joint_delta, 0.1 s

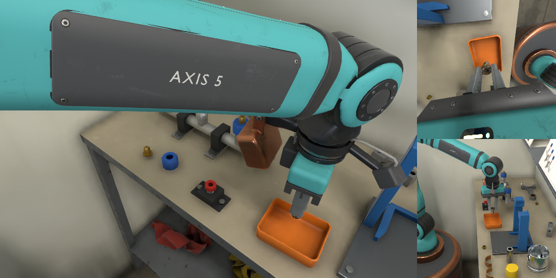R joints 37 -10 118 1 71 -126, 447 -288 97, 0 1 -100, -100 2 0, 22. Camera 135 -295 478, 65 37 -66, 49 -87 -1

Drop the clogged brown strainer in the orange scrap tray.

R505505512497482495478
